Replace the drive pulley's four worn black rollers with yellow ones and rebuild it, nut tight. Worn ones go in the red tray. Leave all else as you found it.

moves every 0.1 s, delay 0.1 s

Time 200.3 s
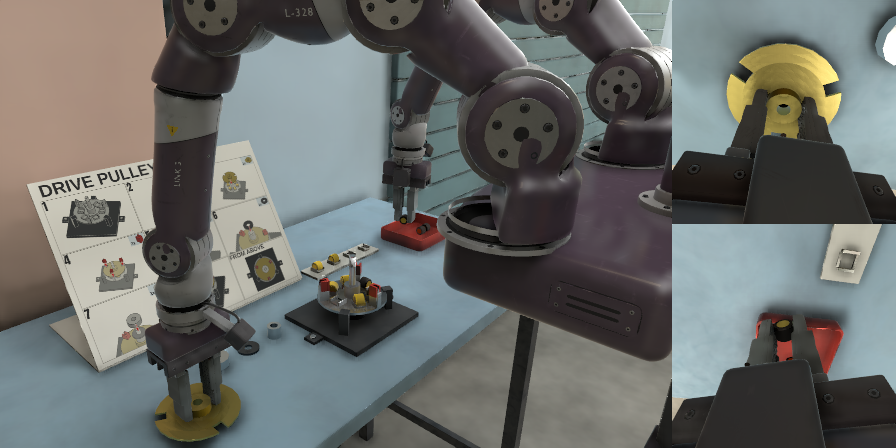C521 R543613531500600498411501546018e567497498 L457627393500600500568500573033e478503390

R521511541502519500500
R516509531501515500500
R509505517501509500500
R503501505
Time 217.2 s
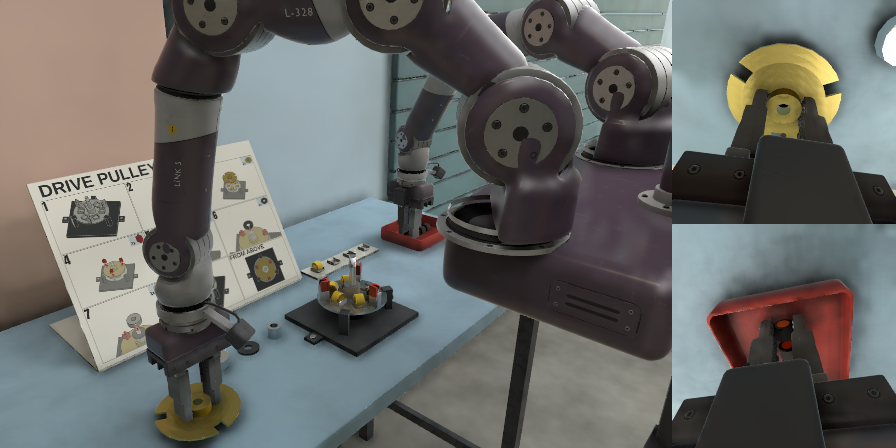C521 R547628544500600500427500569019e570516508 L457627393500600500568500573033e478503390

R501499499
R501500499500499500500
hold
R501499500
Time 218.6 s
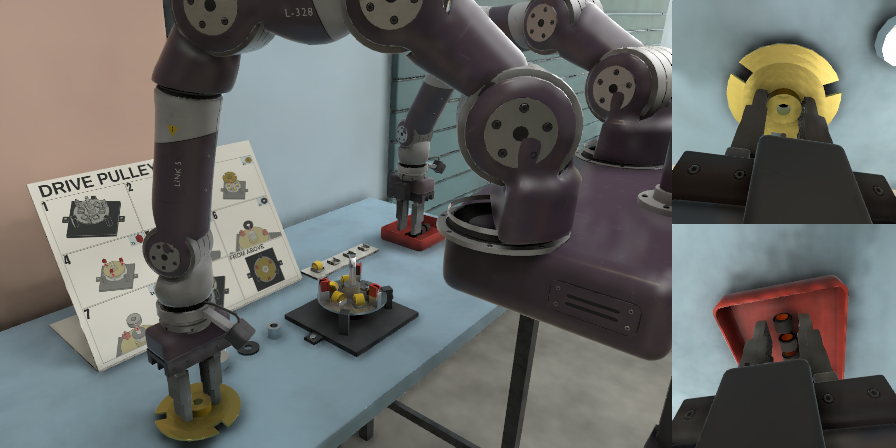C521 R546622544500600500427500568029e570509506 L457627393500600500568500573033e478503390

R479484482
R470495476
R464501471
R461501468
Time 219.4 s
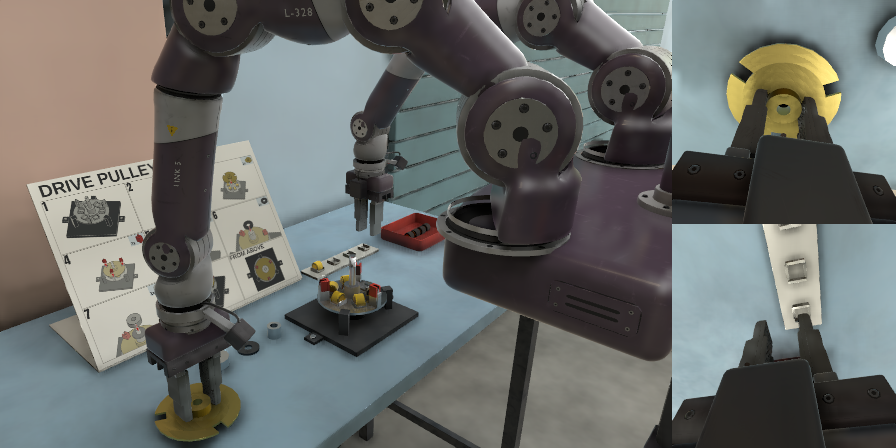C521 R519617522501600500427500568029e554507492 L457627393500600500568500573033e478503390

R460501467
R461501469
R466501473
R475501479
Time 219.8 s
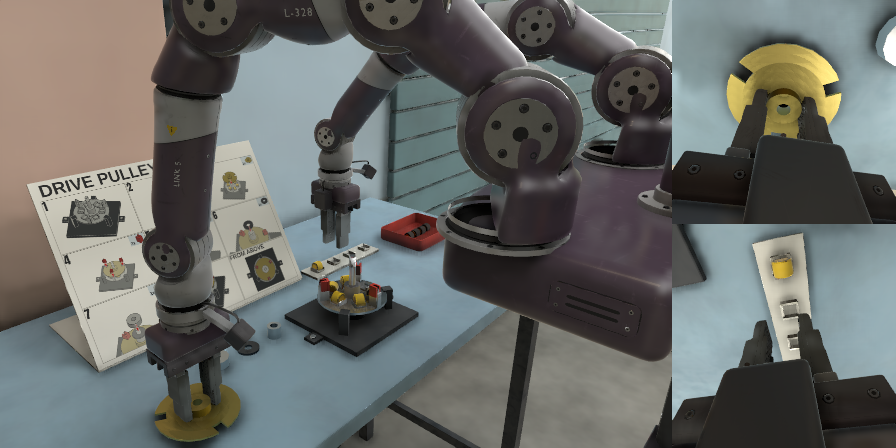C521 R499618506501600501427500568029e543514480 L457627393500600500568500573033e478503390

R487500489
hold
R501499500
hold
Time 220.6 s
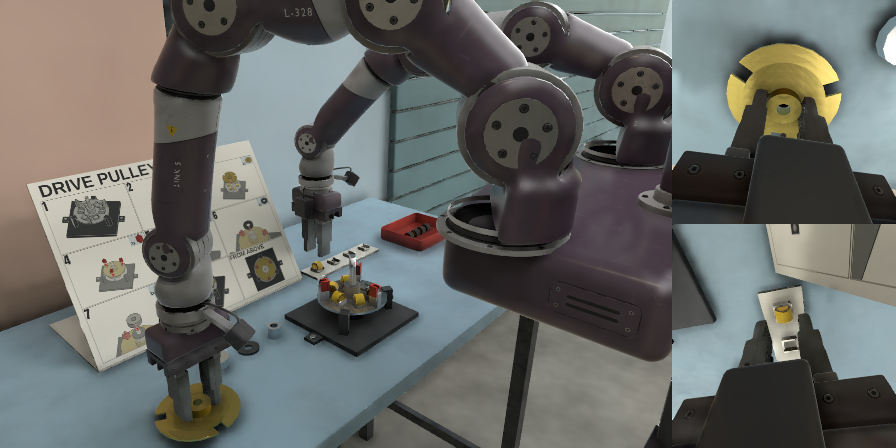C521 R494621502500600500427500568029e541517478 L457627393500600500568500573033e478503390

R501517501
R502509500
hold
hold
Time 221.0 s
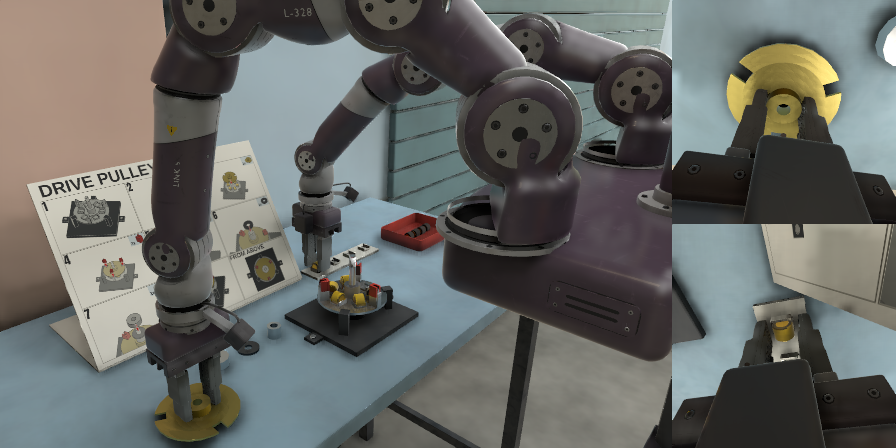C521 R494628502500600500427500568029e541524479 L457627393500600500568500573033e478503390

hold
R501499500500500500488
hold
hold
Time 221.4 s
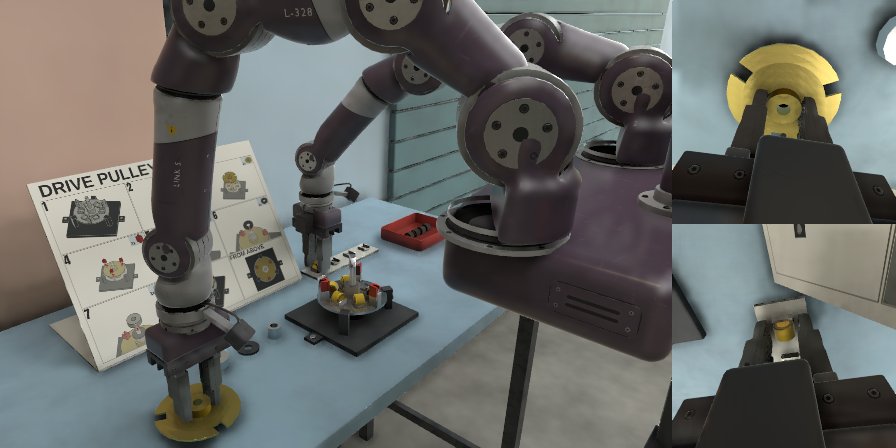C521 R494628502500600500427500568024e541524479 L457627393500600500568500573033e478503390

R501499501500500501500
hold
hold
R501495501
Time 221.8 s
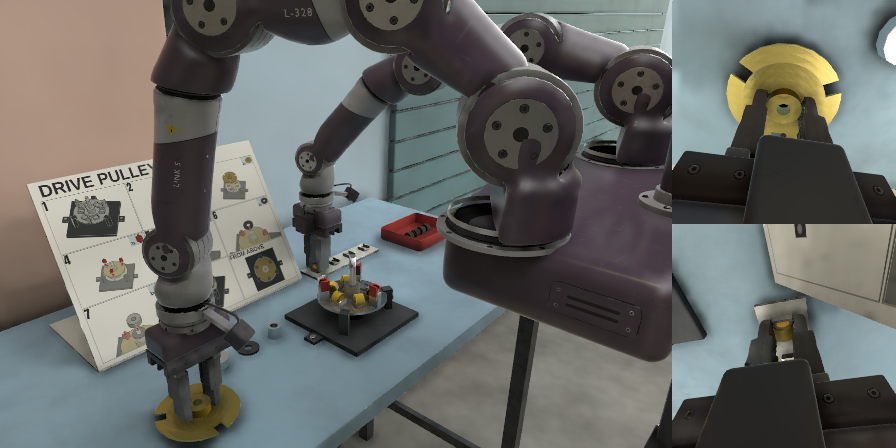C521 R494628502500600500427500568020e541524479 L457627393500600500568500573033e478503390

R501490501
R501483501
R501475500500500500490
R503476498
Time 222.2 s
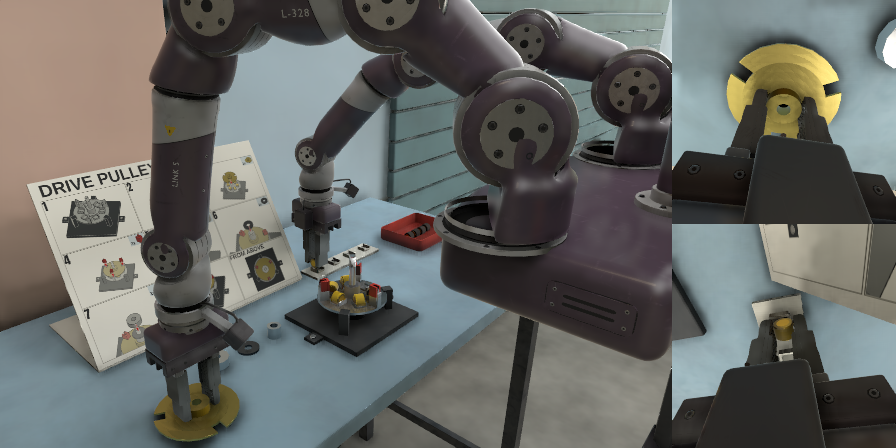C521 R493624503499600500427499568019e541521479 L456627393500600500568500573033e478502390

R503480498500498500500
R507471490500486500500
R514461480500473500500
R520458469500460499500
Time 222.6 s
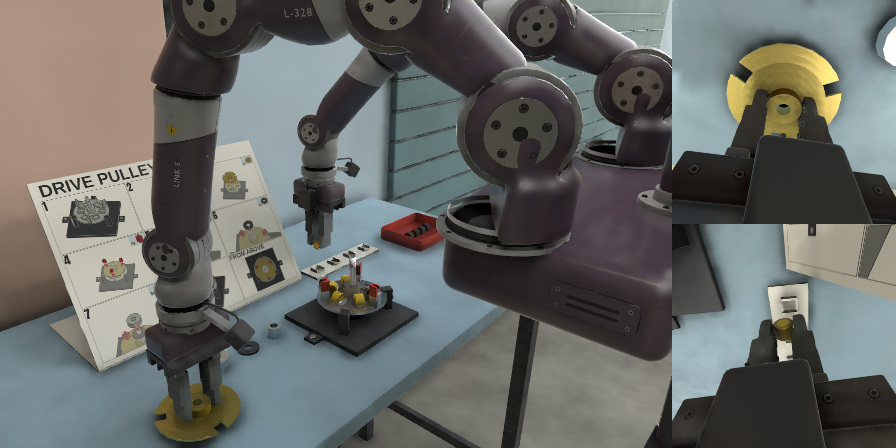C521 R496612499499600501417499556018e543511477 L456627393500600500568500573033e478503390

R525461461500451499500
R528470457499447499500
R530480454499446498500
R530490454500448498500
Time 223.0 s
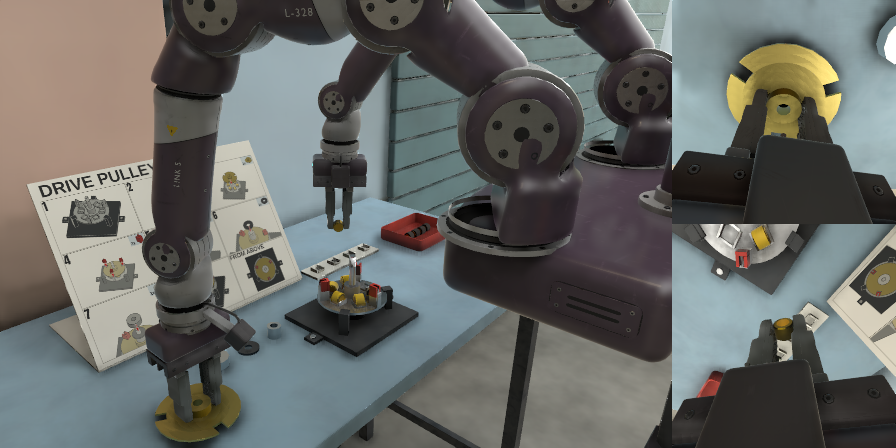C521 R506597482499600501401499485018e550489467 L457627393500600500568500573033e478503390

R527499457500454499500
R521511468499466499500
R514521480499478500500
R507527490499489500500
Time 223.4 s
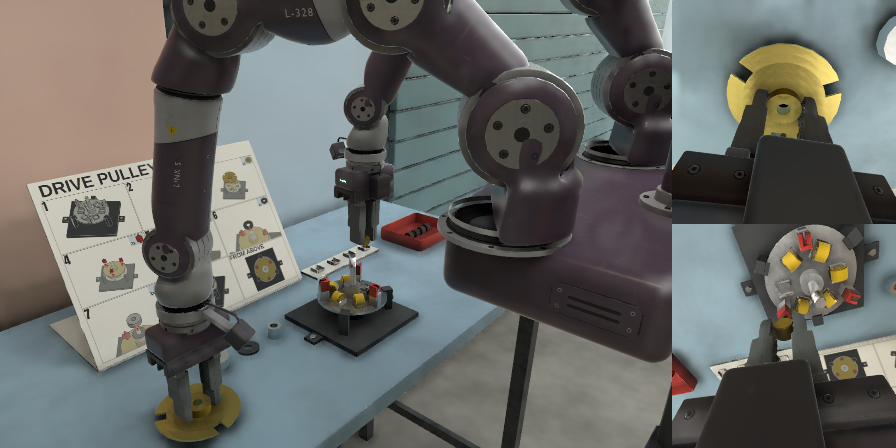C521 R516599466500600501427500431018e554483457 L457627393500600500568500573033e478503390

R503528497
R502526500
R502522500
R502512499
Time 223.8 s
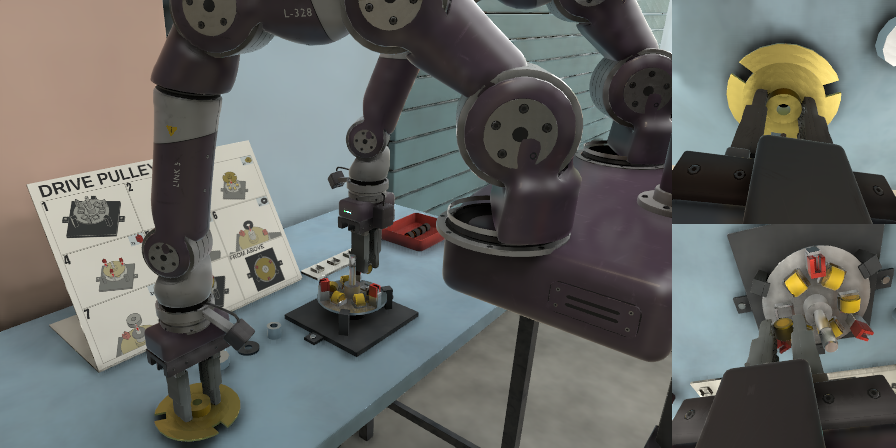C521 R517611464501600500432500427018e549491457 L456627393500600500568500573033e478503390

hold
R502499500
hold
R501500500
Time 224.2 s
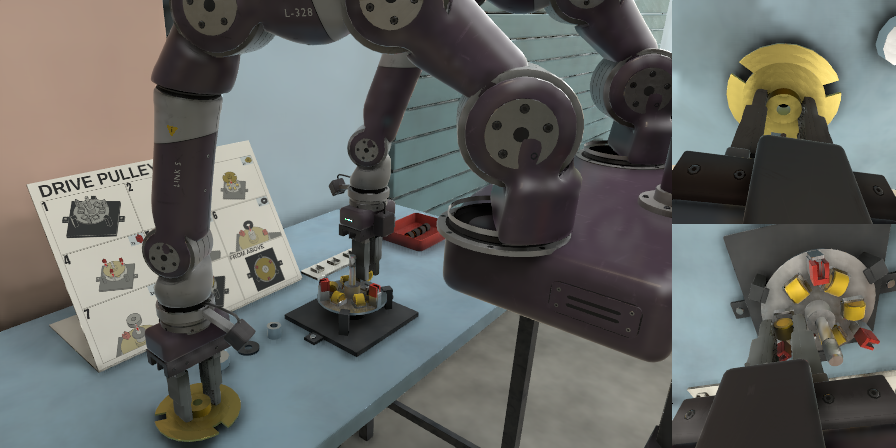C521 R517613464500600500432500427018e548493458 L457627393500600500568500573033e478503390

R500502501
R500504501
R501506501
R501507500
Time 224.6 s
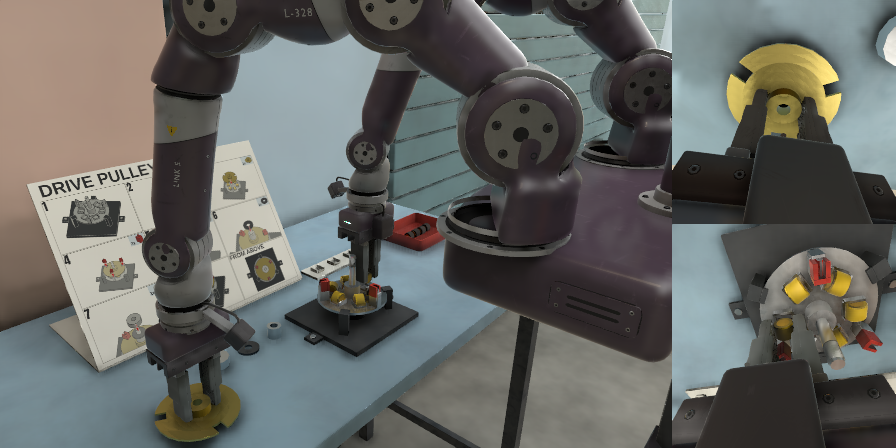C521 R517616464500600500432500427018e547495458 L457627393500600500568500573033e478503390

hold
hold
hold
R502501500
R502503500500500500510
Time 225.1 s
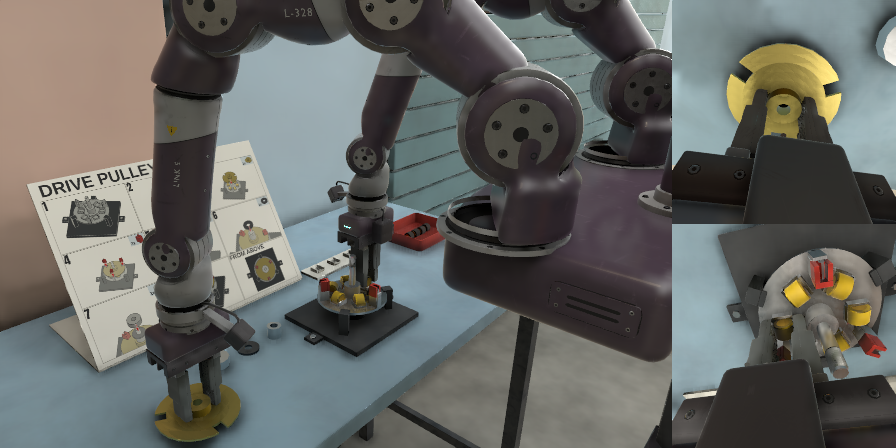C521 R517617464500600500432500427018e546496458 L457627393500600500568500573033e478503390

R502502501500500500506
hold
hold
hold
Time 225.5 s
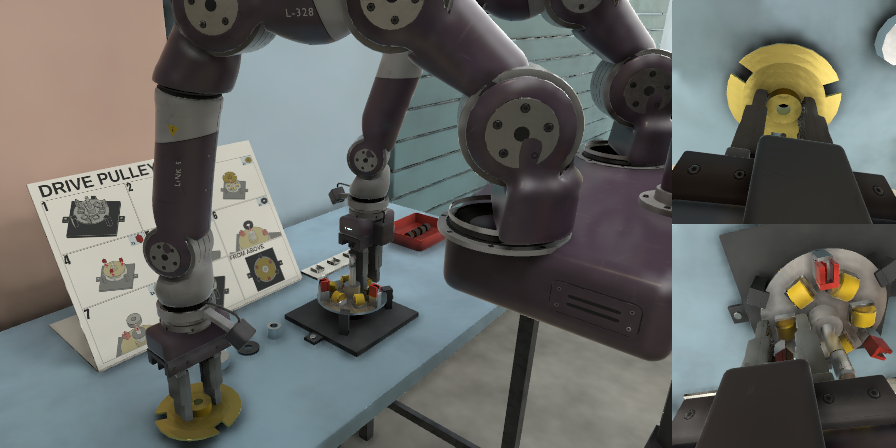C521 R517618465500600500432500427024e546497458 L457627393500600500568500573033e478503390

hold
hold
hold
hold
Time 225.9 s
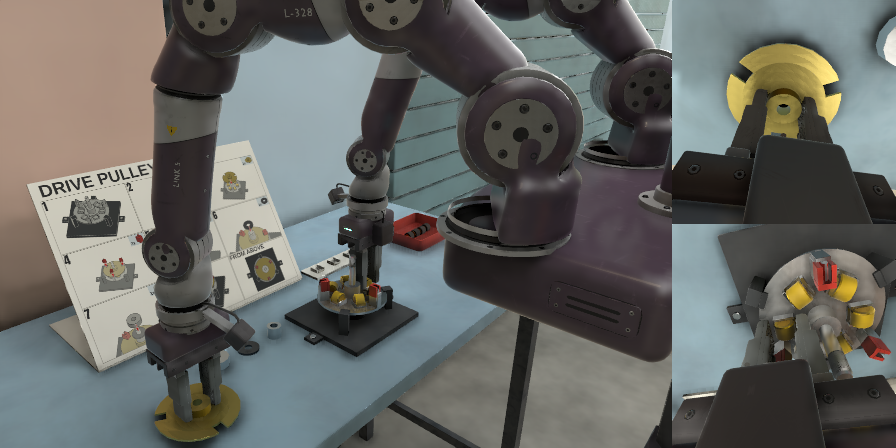C521 R517618465500600500432500427024e546497458 L457627393500600500568500573033e478503390

R501487500
R502474500 L503497502
R502464500 L512489509
R503458501500502500500 L522480518
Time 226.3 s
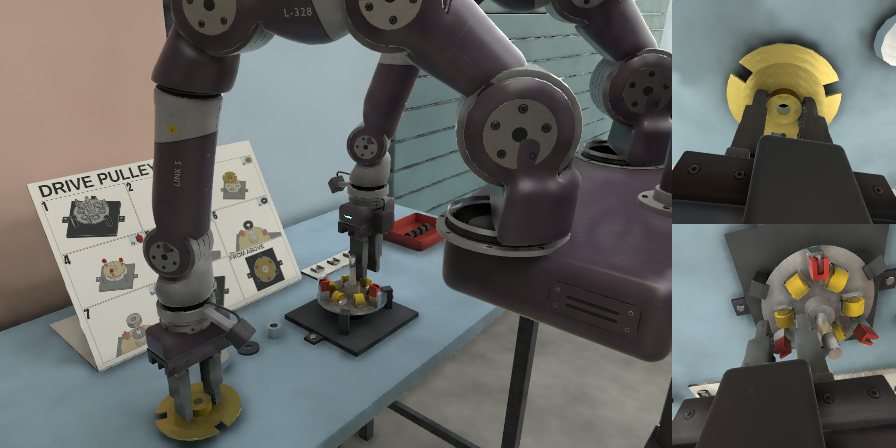C521 R517608464500600500432500427024e550489457 L458625395500600500568500573033e479501391

R507464505500510500500 L529474526
R512475509500521500500 L534471530
R517484515499537500500 L536470531
R522489520499549499500 L536469531
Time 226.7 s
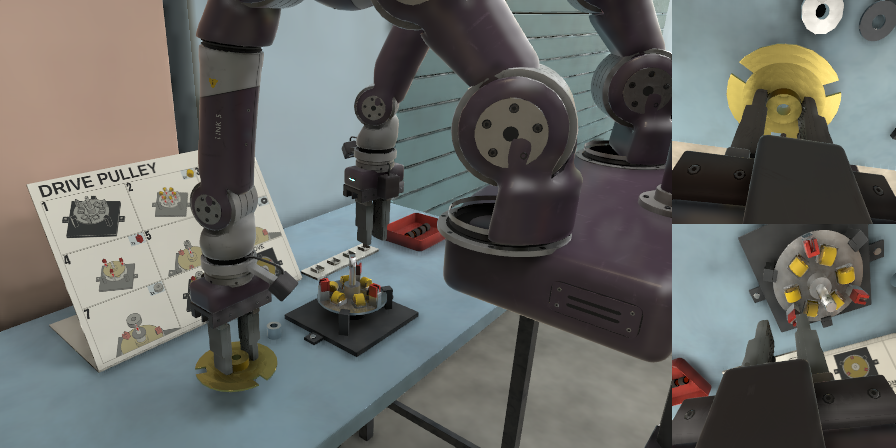C521 R521596469499600500411499454024e558479459 L472613407499600500568501573033e490488401

R525491522500555499500 L536470533
R526492522500556499500 L535473534
R526492523500556500500 L534475536
R526492523500557500500 L534477539
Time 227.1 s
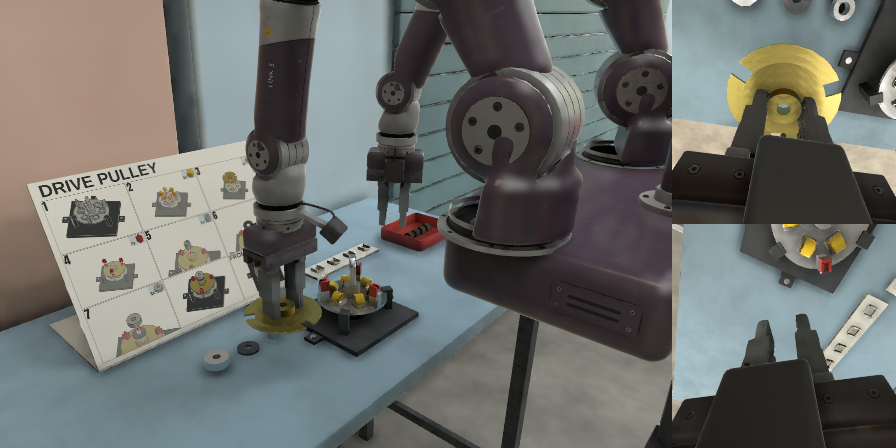C521 R532592479499600500407499537024e565475464 L487601423499600500568501573033e505478410

R526492522500556499500 L532481542
R526492523500557499500 L531484544
R525492523500557499500 L530486545
R525492523500557499500 L529488545
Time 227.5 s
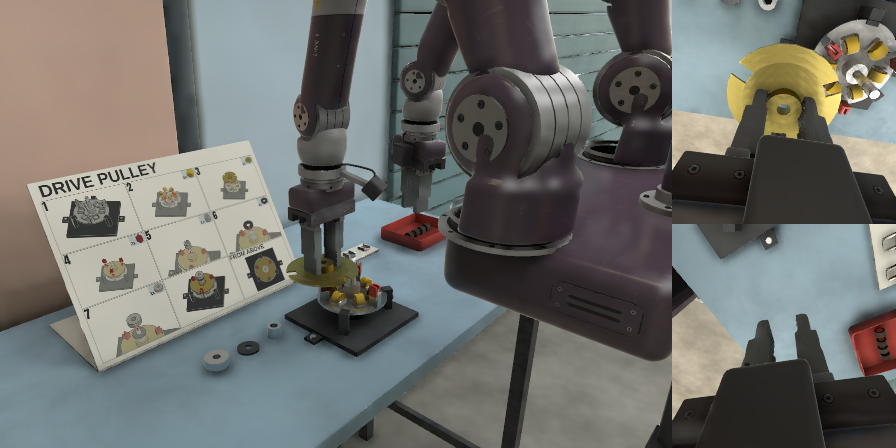C521 R543589489499600499469500595024e573471469 L500594442499600499568501573033e518474418

R525492522500556499500 L525491539
R526492522500555499500 L520495532
R523493520501551499500 L513505520
R519493516501544499500 L506513511
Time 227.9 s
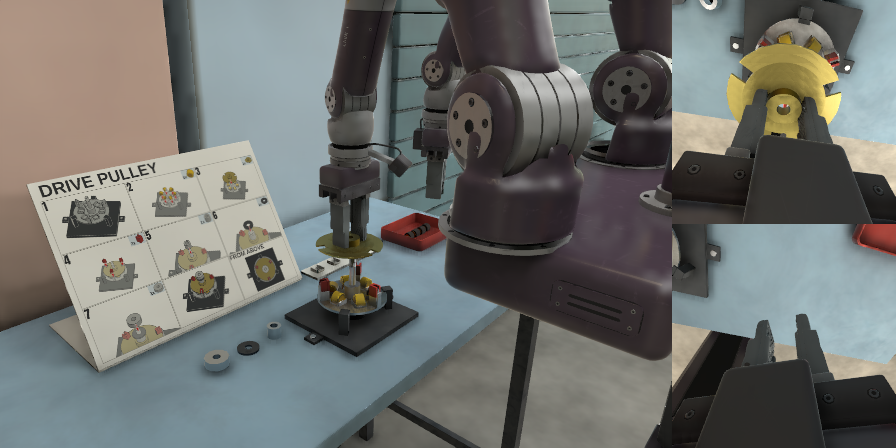C521 R552586497499600499542501591024e578469473 L508593456500600500568500573033e523475423

R511496509500525500500 L502510504
L501503500
hold
hold
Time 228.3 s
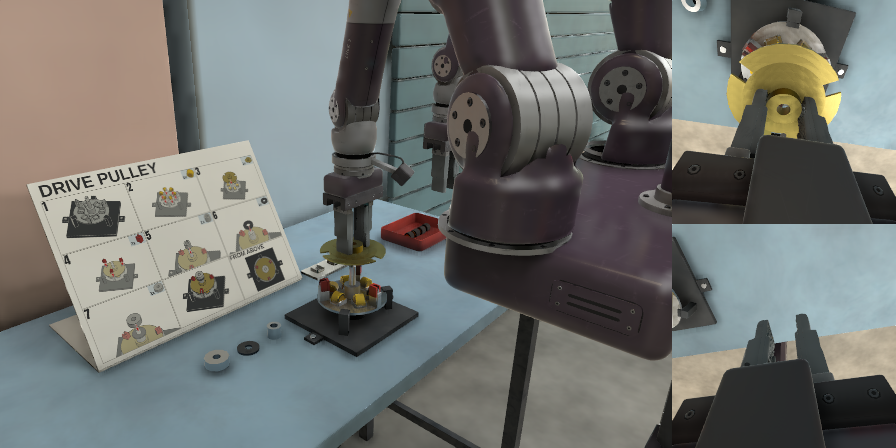C521 R556585501499600499568501573024e582468475 L509597457500600500568500573033e523478427

hold
hold
R500499499
R500499498
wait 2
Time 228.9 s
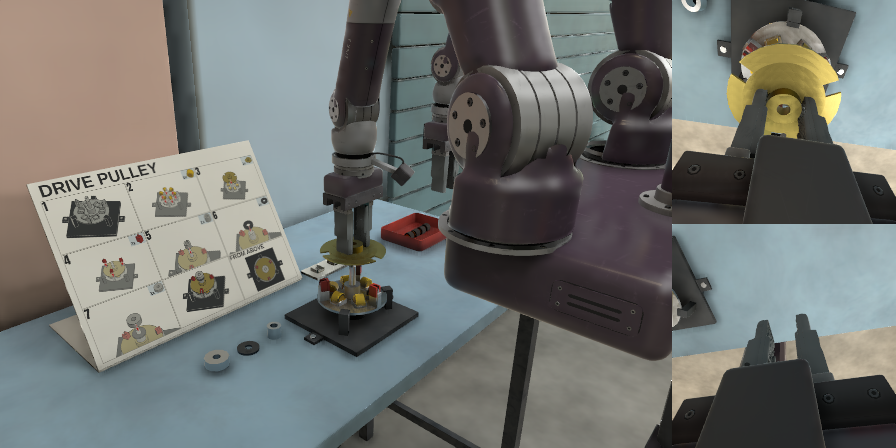C521 R556585501499600500568501574024e582468474 L509597457500600500568500573033e523478427

hold
L500501499
L500504500
L501506500
L501506499
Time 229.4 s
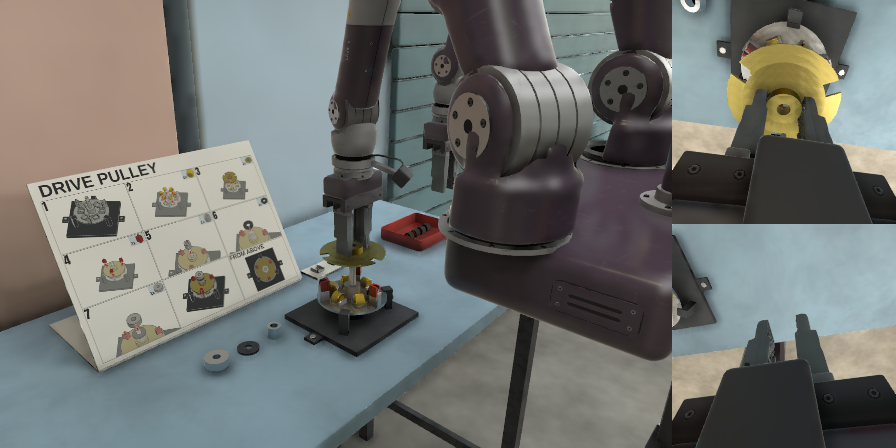C521 R556585501499600500568501574024e582468474 L509598458500600500568500573033e523479428

L500503498
L500500499
L501499499
hold
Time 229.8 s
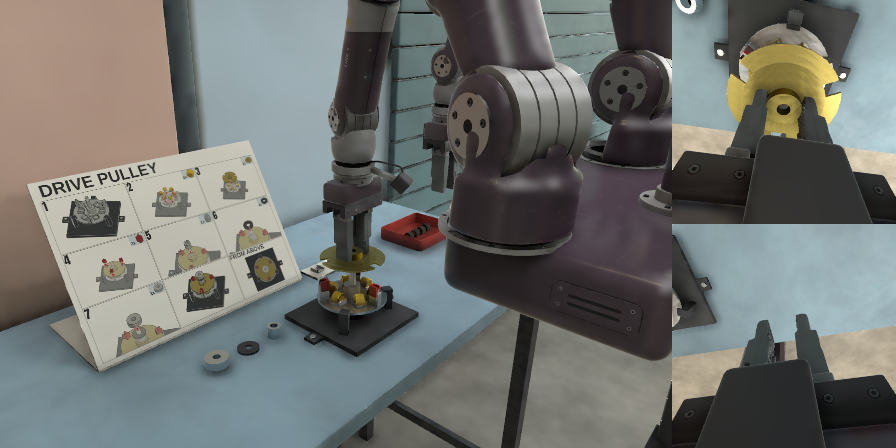C521 R556585501499600500568501574024e582468474 L509600458500600500568500573033e523481429

L501500499
L500507499
L500514499
L500515499
L500511499
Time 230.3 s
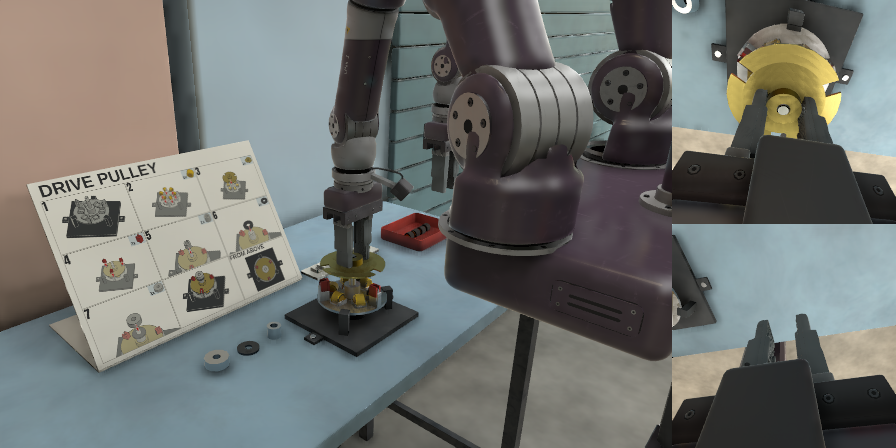C521 R556585501499600500568501574024e582468474 L509605458500600500568500573033e521485431

L501505499
L501500499
hold
hold
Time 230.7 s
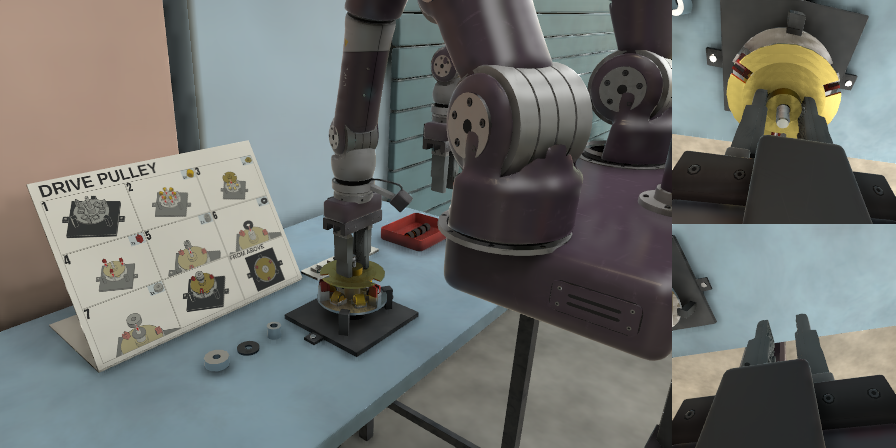C521 R556585501499600500568501574024e582468474 L509607458500600500568500573033e521486432

L500499499
hold
L500499499
L500500499
L500503499
L501504499
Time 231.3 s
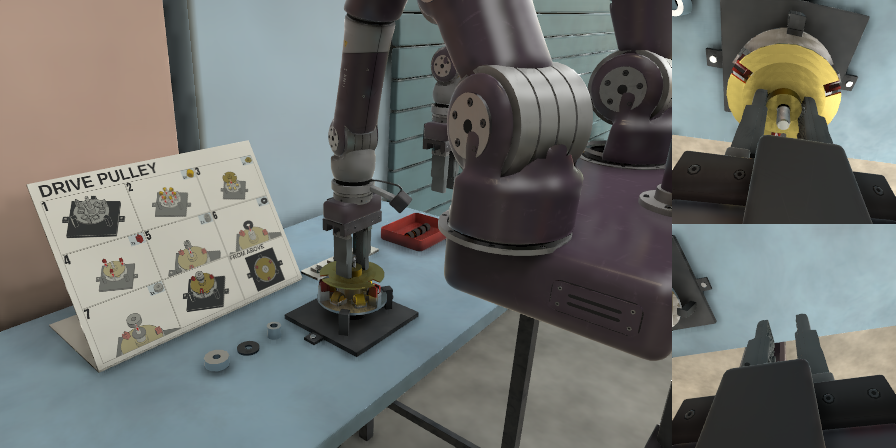C521 R556585501499600500568501574024e582468474 L509608458500600500568500573033e521487433

L500502499
hold
hold
L501504499500500501500
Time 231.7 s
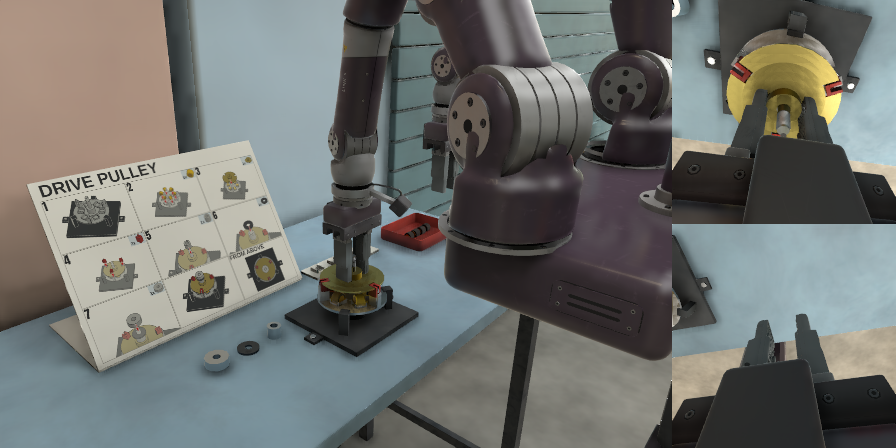C521 R556585501499600500568501574024e582468474 L509609458500600500568500573033e521488433

L501509499
L500506499
hold
hold
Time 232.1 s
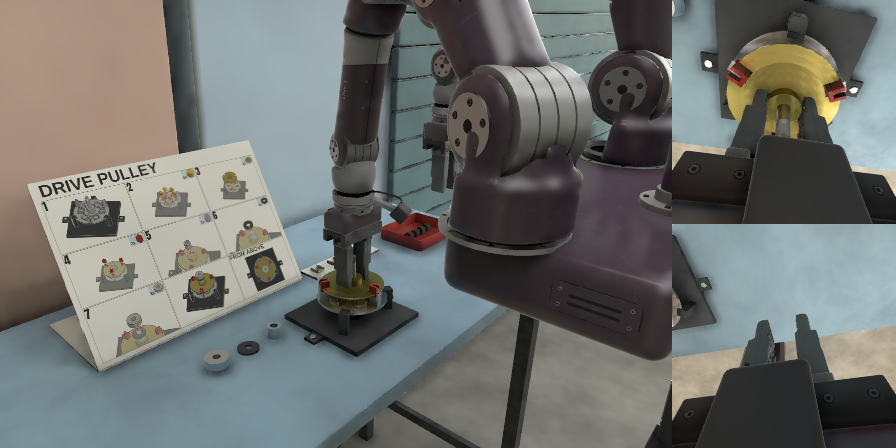C521 R556585501499600500568501574024e582468474 L509612458500600500568500573033e520490434

hold
hold
L500500499500500500512
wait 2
L501499499
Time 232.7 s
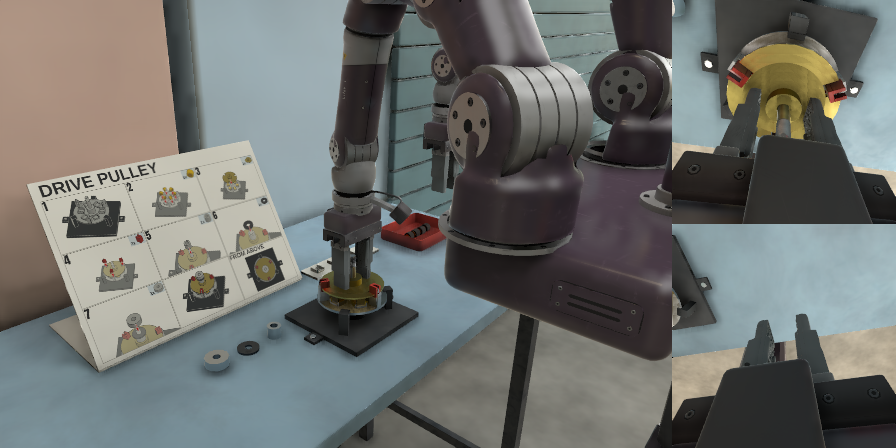C521 R556585501499600500568501574024e582468474 L509612457500600500568500573045e520490434

hold
hold
L500487499
L500474499
L501467499
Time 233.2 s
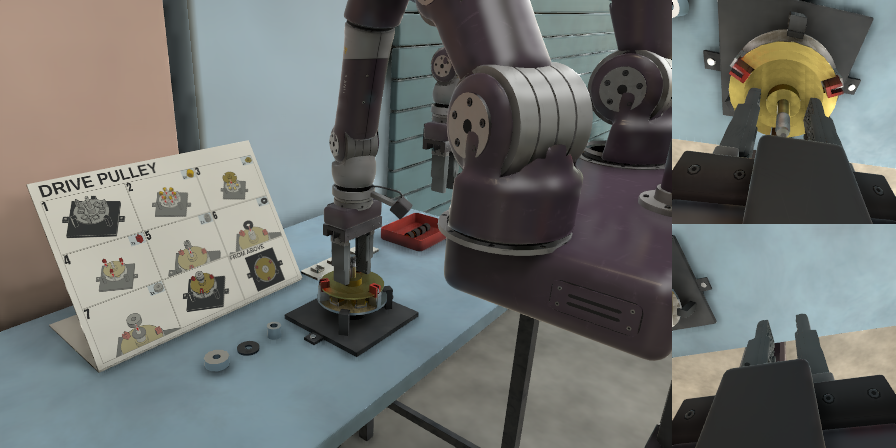C521 R556585501499600500568501574024e582468474 L509609458500600500568500573045e521488433

L500466498
L495473496
L487483494
L475496489
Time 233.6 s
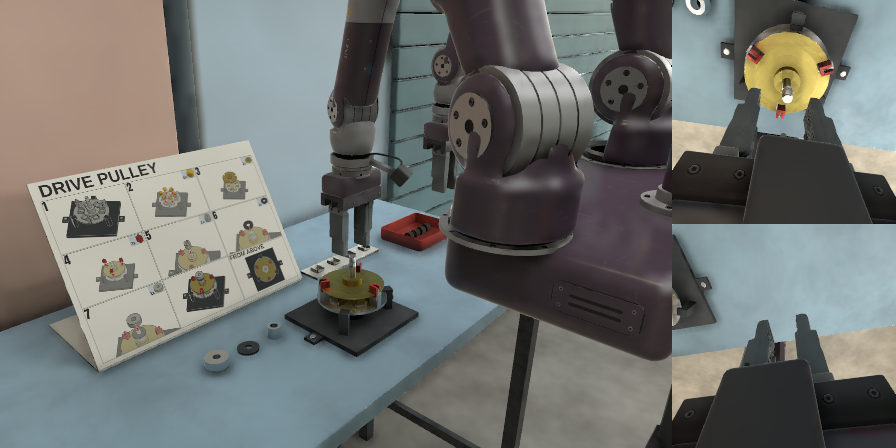C521 R556585501499600500568501574024e582468474 L508596457499600500568500573045e523478427

L464506484500500500493
L457512481
L454516479
L455525480
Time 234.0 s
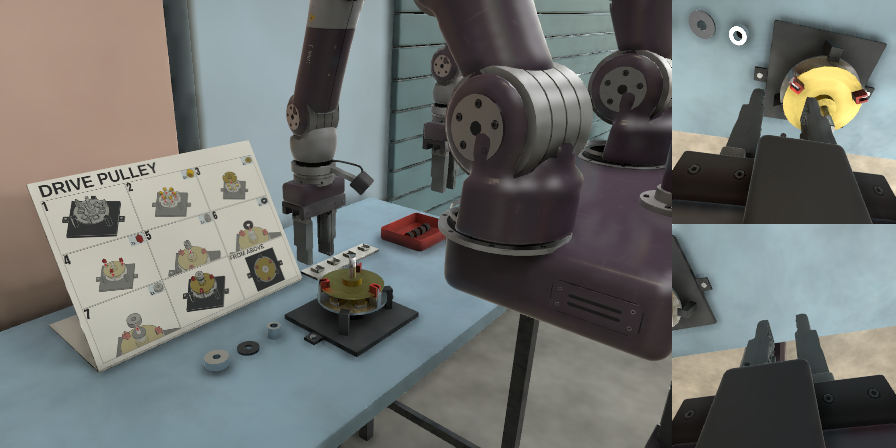C521 R556585501499600500568501574024e582468474 L491599450500600500568500573038e513480423

L461532482
L475534488
L489531494
L497518497
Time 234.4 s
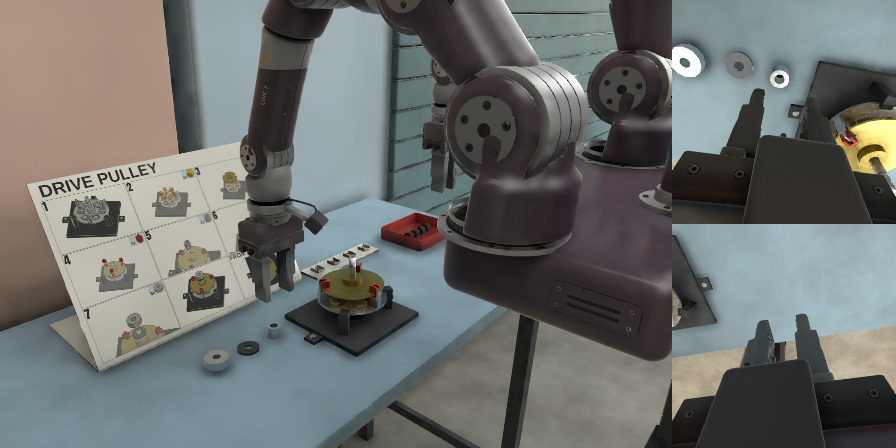C521 R556585501499600500568501574024e582468474 L476615443500600500568500573038e498494423

L500505498
R501499499 L501500499
hold
L500502500
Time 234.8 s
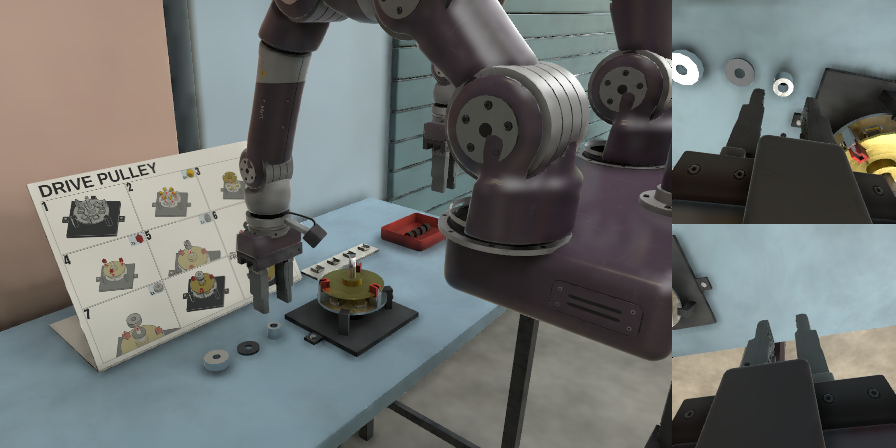C521 R556585501499600500568501574024e582468474 L476616443500600500568500573038e498495423

L500515499
L500529499
L500530499
L501523499
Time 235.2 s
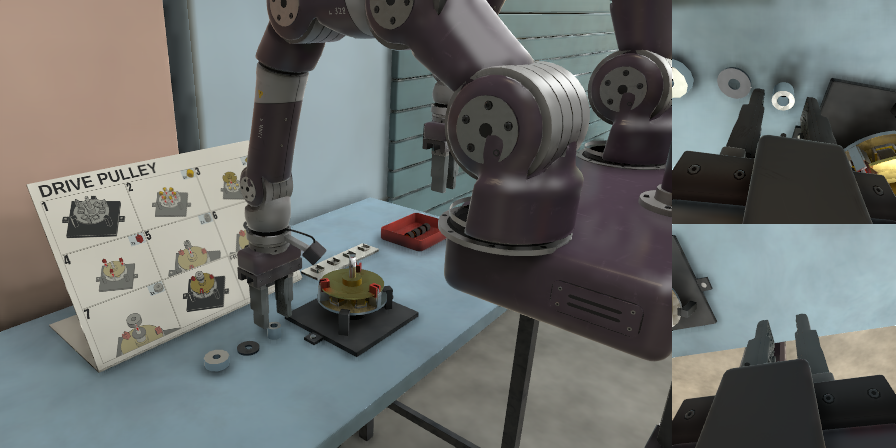C521 R556585501499600500568501574024e582468474 L476625443500600500568500573038e496502425

L501511499
L501502499
hold
hold
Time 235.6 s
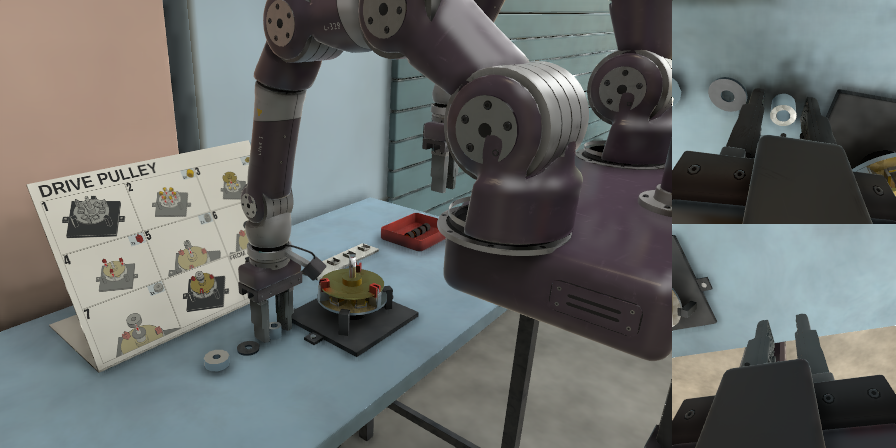C521 R556585501499600500568501574024e582468474 L476629443500600500568500573038e495507426

L501500499500500500461
hold
hold
hold
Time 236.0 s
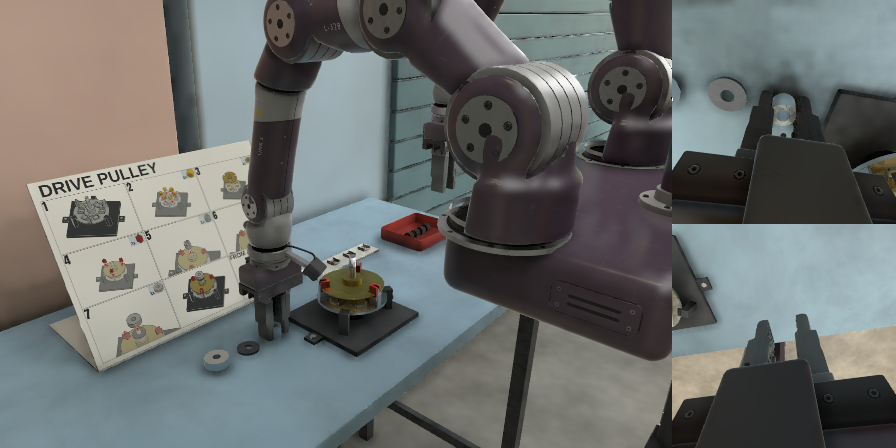C521 R556585501499600500568501574024e582468474 L476630443500600500568500573023e495507426

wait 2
L500483500
L501466500
L504453501
L509446503
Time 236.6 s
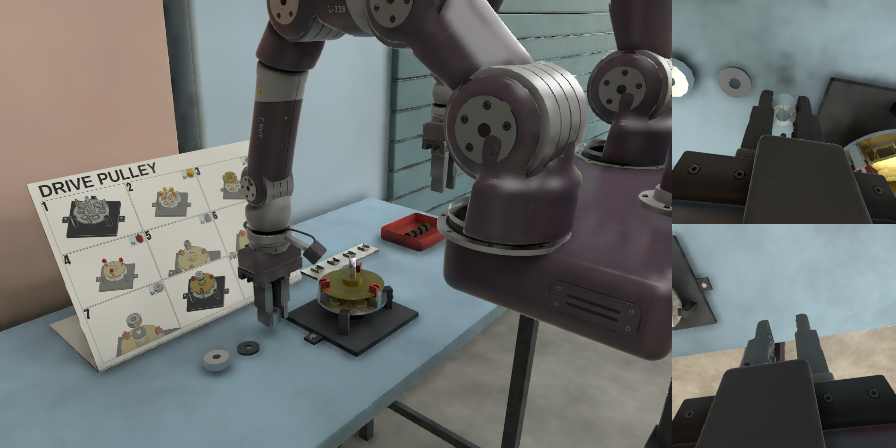C521 R556585501500600500568501574024e582468474 L476617443499600501568500573023e498496423

L521449508
L533456514
L543468518
L549477521
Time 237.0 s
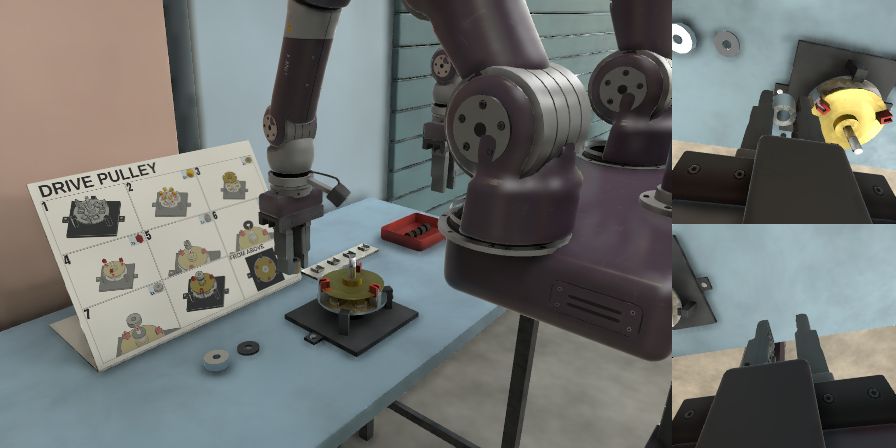C521 R556585501500600500568501574024e582468474 L487600448499600500568501573023e507483421

L547484519
L542489517
L530500511
L517509506
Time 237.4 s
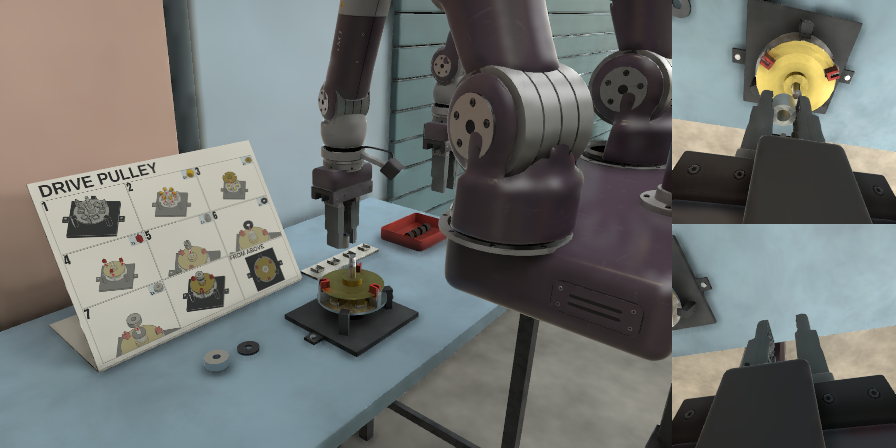C521 R556585501499600500568501574024e581468474 L507595457499600500568501573023e523477425

L508508502
L503503500
hold
hold
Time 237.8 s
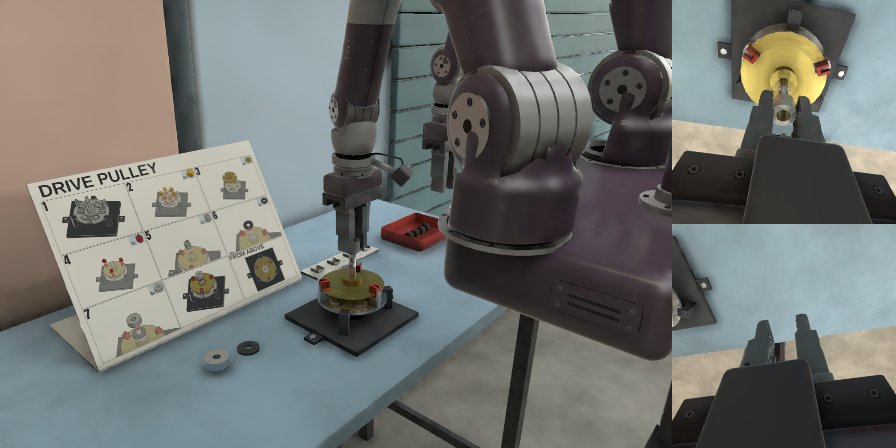C521 R556585501499600500568501574024e581468474 L509597458500600500568500573023e523479427

hold
hold
L500502499
L501504499
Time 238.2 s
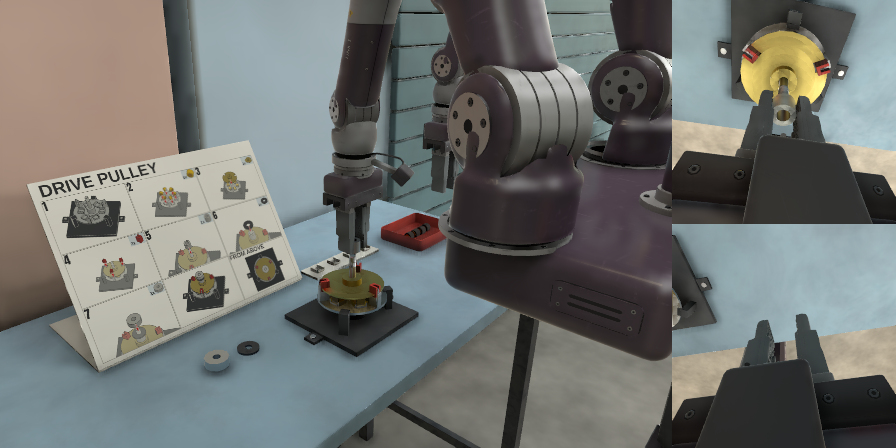C521 R556585501499600500568501574024e582468474 L509597458500600500568500573023e523479427

L501506499
L501507499
L500504499
hold
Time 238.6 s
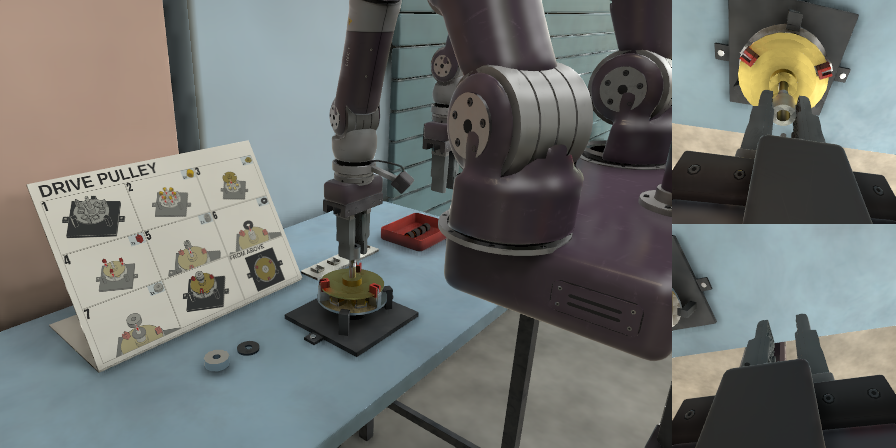C521 R556585501499600500568501574024e582468474 L509600458500600500568500573023e523481429

hold
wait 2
L501510499
L501519499
L500519499
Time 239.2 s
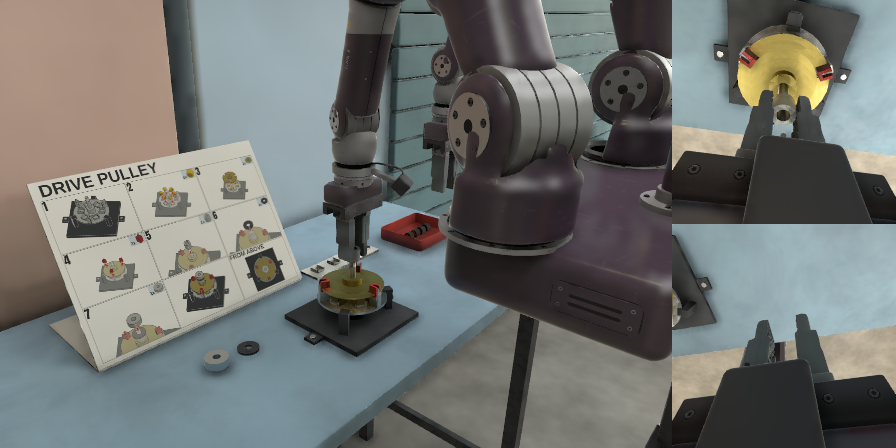C521 R556585501499600500568501574024e582468474 L509602458500600500568500573023e522482430

L500515499
L501507499
hold
L501499498
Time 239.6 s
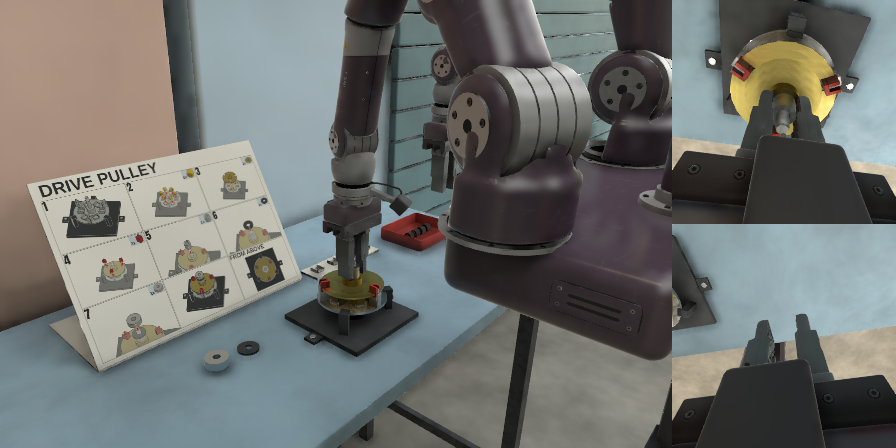C521 R556585501499600500568501574024e582468474 L509609458500600500568500573023e521488433

hold
hold
hold
L500500499500500500516
hold
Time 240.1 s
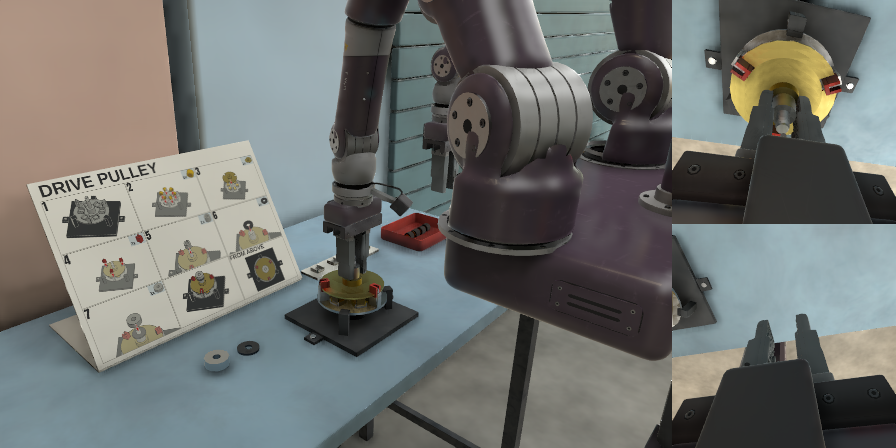C521 R556585501499600500568501574024e582468474 L509609458500600500568500573023e521487432

L501499499
hold
hold
hold
L500490499
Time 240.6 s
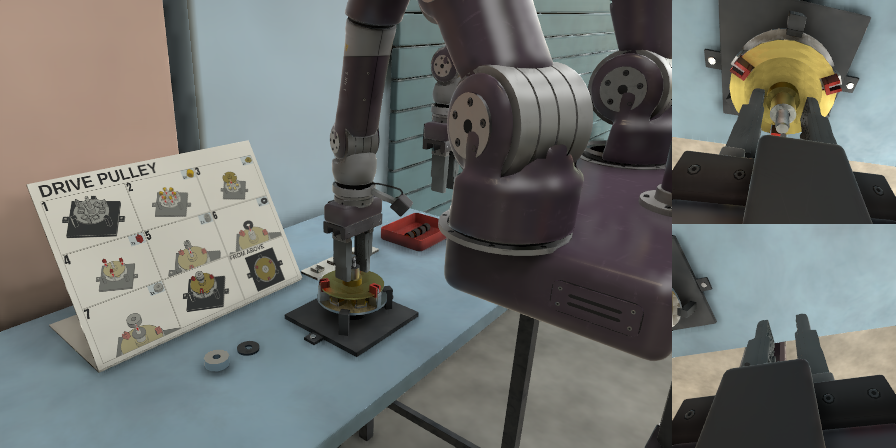C521 R556585501499600500568501574024e582468474 L509609458500600500568500573039e521488433

L500480499
L500475499
L500474499
L495477496
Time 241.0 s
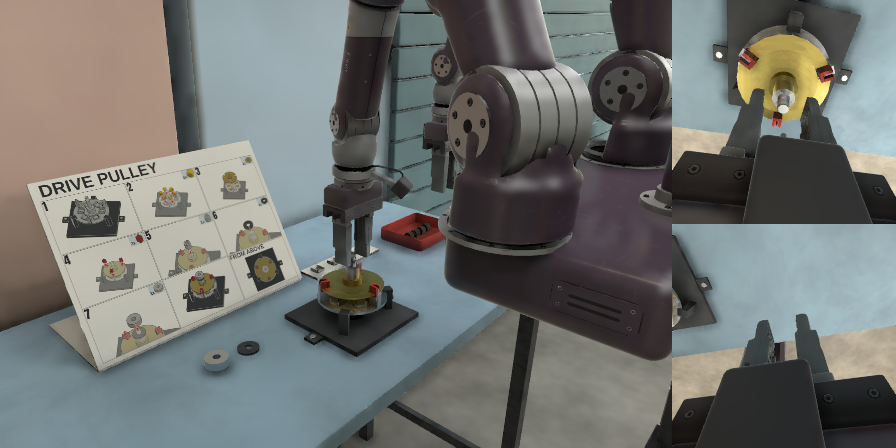C521 R556585501499600500568501574024e582468474 L509600458499600500568500573039e522482429

L488484493
L478496487
L468506481500500499505
L461512477
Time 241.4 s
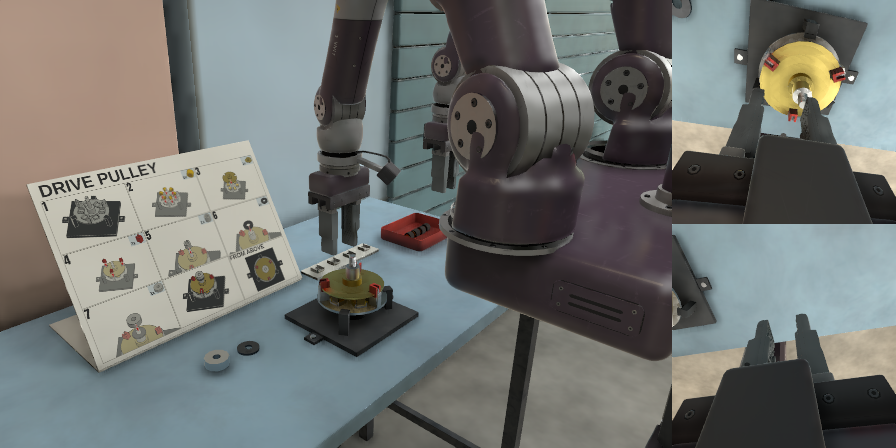C521 R556585501499600500568501574024e581468474 L502596453500600500568500573041e520477424

L456514474500500501505
L454514473
L455515473
L457519474
